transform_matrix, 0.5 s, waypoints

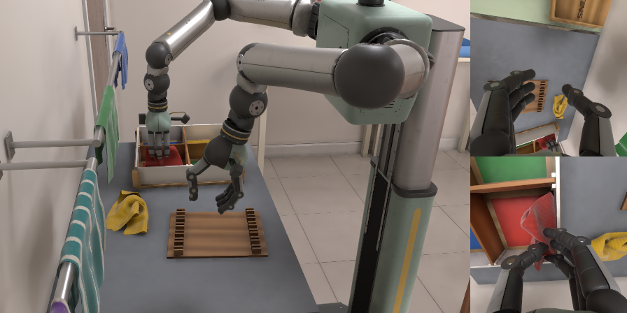R 577 -248 110, 1 0 -100, 0 100 0, 1, tips 0 -9 144, 23 1 145, 0 10 147, -23 -2 143. L 475 263 244, 34 0 -94, 94 0 34, 44, tips 0 32 145, 23 -30 147, 0 -30 147, -23 -30 147. Base. Camera 571 1188 800, -15 -89 -44, -99 15 3
right matrix: -1.000 -0.001 0.009 0.577 -0.001 1.000 0.005 -0.248 -0.009 0.005 -1.000 0.110; gripper: 0.001; thumb: 0.000 -0.009 0.144; index: 0.023 0.001 0.145; middle: 0.000 0.010 0.147; ring: -0.023 -0.002 0.143
left matrix: 0.000 0.941 0.339 0.475 1.000 -0.002 0.005 0.263 0.005 0.339 -0.941 0.244; gripper: 0.044; thumb: 0.000 0.032 0.145; index: 0.023 -0.030 0.147; middle: 0.000 -0.030 0.147; ring: -0.023 -0.030 0.147
base: 0.000 0.000 0.000

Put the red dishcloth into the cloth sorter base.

right matrix: -1.000 0.000 0.009 0.577 0.000 1.000 0.005 -0.299 -0.009 0.005 -1.000 0.078; gripper: 0.000; thumb: 0.000 0.004 0.137; index: 0.023 -0.003 0.143; middle: 0.000 -0.001 0.143; ring: -0.023 -0.003 0.143
